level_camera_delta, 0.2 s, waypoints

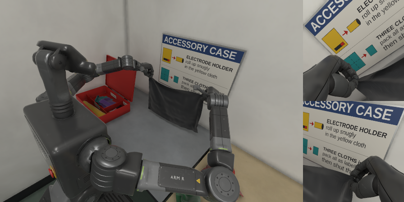R 309 427 696, -13 79 60, 55 -44 71, 0, tips 16 45 122, 22 56 125, 4 54 124, -13 51 122, -28 53 110. L 13 427 960, 31 90 30, -64 44 -63, 0, tips 15 -47 121, 21 -56 125, 4 -56 124, -13 -53 122, -27 -55 109. Base. Camera 1559, 3 55 83, 100 -5 0

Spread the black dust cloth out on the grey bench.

R500505500499500501500t502512495i499490496m500497499r500500500l500501500 L500505499499500501500t502490496i499508497m500502499r500500500l500500500 B500500500
